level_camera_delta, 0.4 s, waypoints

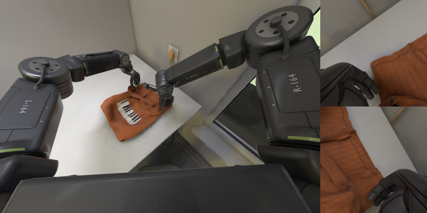R 12 487 324, -17 91 -37, 39 40 83, 26, tips 13 20 104, 18 59 105, 3 58 105, -10 59 102, -23 60 92. L -165 500 504, -18 94 -27, -52 -33 -79, 26, tips 13 -20 105, 18 -59 105, 3 -59 105, -10 -59 102, -23 -61 92. Base. Head -3 56. Camera 1326, 0 83 55, 100 0 0

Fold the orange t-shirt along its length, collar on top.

R512422456531484488499t500500500i500500500m500500500r500500500l500500500 L541499531522500485501t500501500i500500500m500499500r500500500l500500500 B500500500
